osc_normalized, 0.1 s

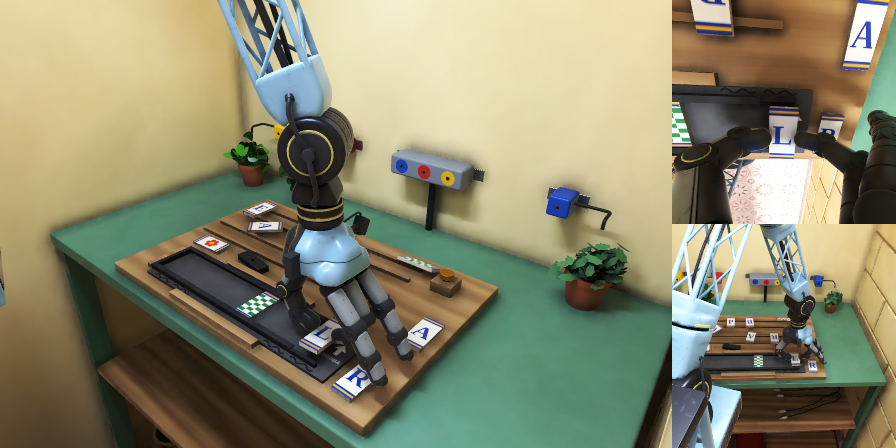R 531 -228 873, 0 -6 -100, 29 -96 6, 27, tips 0 -28 158, 30 112 167, 0 23 160, -30 112 167. Camera 231 -704 1330, 49 75 -45, 84 -55 1

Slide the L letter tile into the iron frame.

[0.002, -0.001, -0.016, 0.000, 0.000, 0.000, 0.84, 0.000, 0.000, 0.000, 0.000, 0.000, 0.000, 0.000, 0.000, 0.000, 0.000, 0.000, 0.000]
